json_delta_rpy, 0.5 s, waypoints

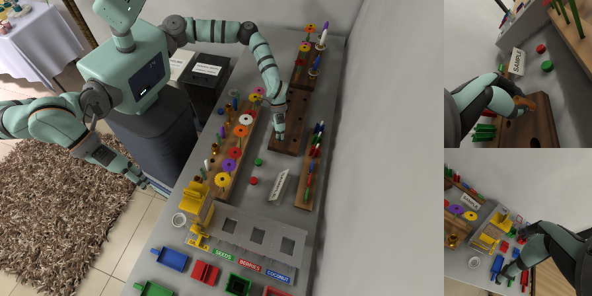R 429 -366 392, -2 5 -100, 100 -2 -2, 81, tips 13 -10 103, 18 89 104, 3 90 105. L 635 136 74, 3 1 -100, -66 75 -2, 13, tips 12 -26 104, 18 -50 105, 4 -51 105. Base. Camera 793 -448 898, -34 43 -84, 85 53 -7

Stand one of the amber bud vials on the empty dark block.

{"right": {"position": {"x": -0.3, "y": -0.1, "z": 0.1}, "thumb": {"thumb_x": 0.0, "thumb_y": 0.1, "thumb_z": 0.0}, "index": {"index_x": 0.0, "index_y": -0.1, "index_z": 0.0}}, "left": {"position": {"x": 0.1, "y": -0.8, "z": -8.7}, "grip": 0.00, "thumb": {"thumb_x": 1.1, "thumb_y": -8.7, "thumb_z": -2.2}, "index": {"index_x": -0.6, "index_y": 5.8, "index_z": -2.0}, "middle": {"middle_x": -0.5, "middle_y": 3.8, "middle_z": -1.5}}, "base": {"forward": -0.1, "left": -0.1, "turn_left": 0.0}}
